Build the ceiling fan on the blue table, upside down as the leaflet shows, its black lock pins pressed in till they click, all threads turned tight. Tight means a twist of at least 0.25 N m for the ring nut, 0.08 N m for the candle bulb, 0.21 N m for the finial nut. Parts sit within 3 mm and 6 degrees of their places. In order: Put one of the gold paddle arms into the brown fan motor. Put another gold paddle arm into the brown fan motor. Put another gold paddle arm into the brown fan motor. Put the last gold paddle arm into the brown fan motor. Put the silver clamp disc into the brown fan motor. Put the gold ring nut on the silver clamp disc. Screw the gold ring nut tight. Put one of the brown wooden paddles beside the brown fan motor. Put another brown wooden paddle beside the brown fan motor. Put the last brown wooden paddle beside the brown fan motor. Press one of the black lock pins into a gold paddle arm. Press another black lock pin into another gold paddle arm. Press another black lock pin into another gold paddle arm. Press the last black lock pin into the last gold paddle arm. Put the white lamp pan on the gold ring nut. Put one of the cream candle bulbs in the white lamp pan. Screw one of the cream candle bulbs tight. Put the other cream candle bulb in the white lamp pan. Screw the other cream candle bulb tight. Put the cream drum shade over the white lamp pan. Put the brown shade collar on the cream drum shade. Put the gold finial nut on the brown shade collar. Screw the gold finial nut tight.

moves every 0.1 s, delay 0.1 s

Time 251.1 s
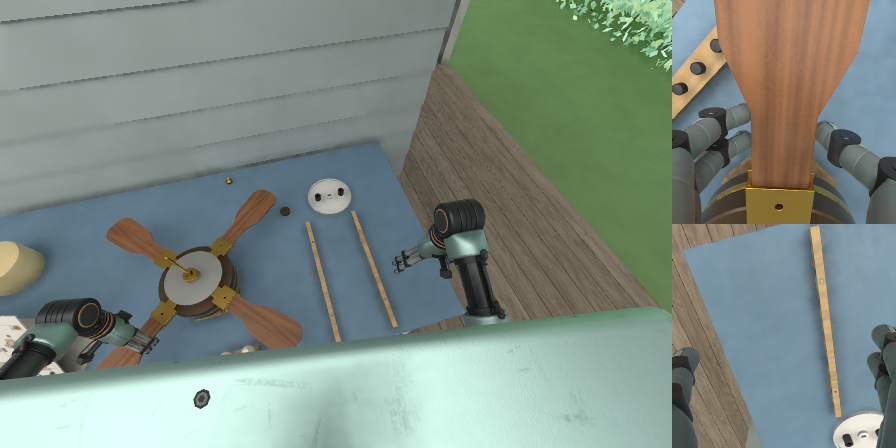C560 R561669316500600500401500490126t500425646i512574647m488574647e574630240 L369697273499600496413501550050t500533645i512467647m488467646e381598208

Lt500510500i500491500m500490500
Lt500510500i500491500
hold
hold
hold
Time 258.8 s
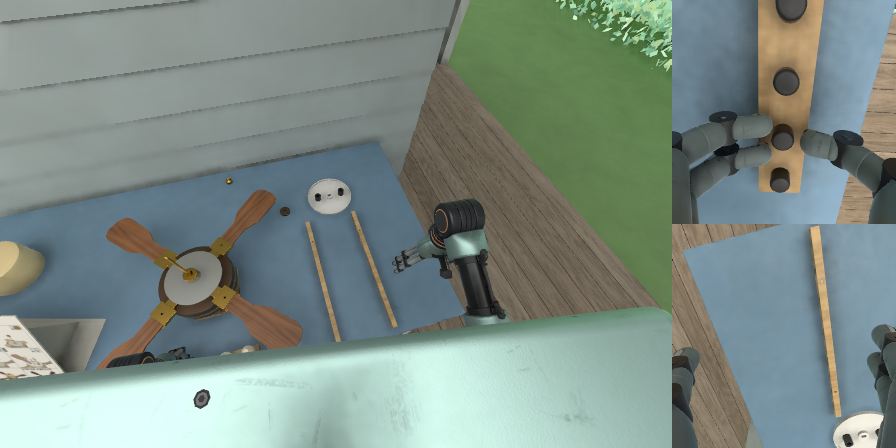C560 R561669316500600500401500490126t500425646i512574647m488574647e574630240 L390725253501600500527500404016t500519629i512486630m488485630e404612197

Lt500496500i500505500m500505500
Lt500496500i500505500m500505500
Lt500496500i500505500m500505500
Lt500500499i500501500m500501500
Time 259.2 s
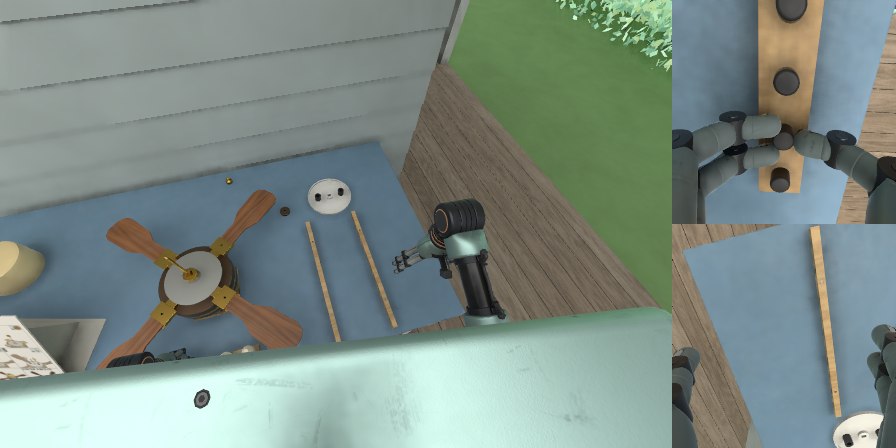C560 R561669316500600500401500490126t500425646i512574647m488574647e574630240 L390725253500600500527500404007t500515630i512491631m488491631e404612197

Lt500498498i500502498m500502498
Lt500495496i500503497m500504497
Lt500493496i500504497m500505497
Lt500494497
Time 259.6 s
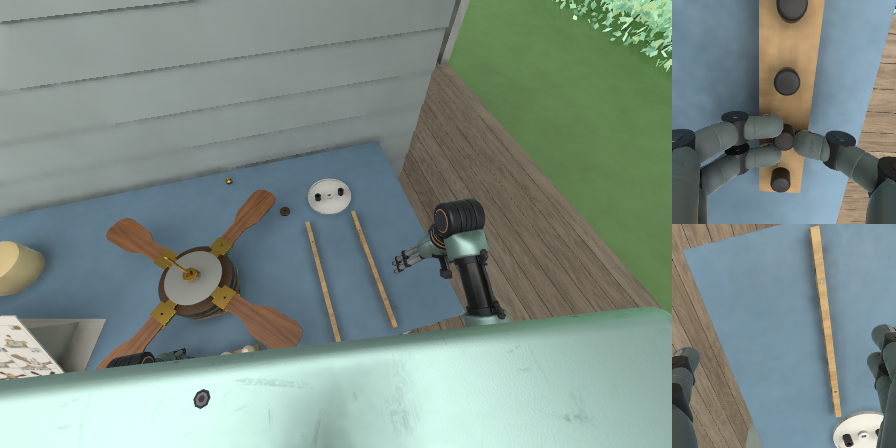C560 R561669316500600500401500490126t500425646i512574647m488574647e574630240 L390725253501600500527500404006t500514629i512491630m488491631e404612197

Li500506497m500506497
L501498499t500494498
L500497499
L500494499
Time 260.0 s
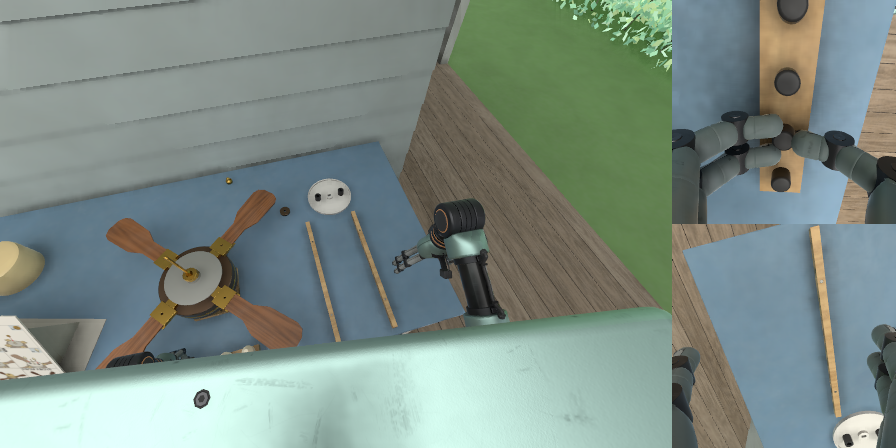C560 R561669316500600500401500490126t500425646i512574647m488574647e574630240 L390725253501600500527500404006t500514629i512491631m488491631e404612196

L500491499
L500483499
L501474499
L503469502498502500500
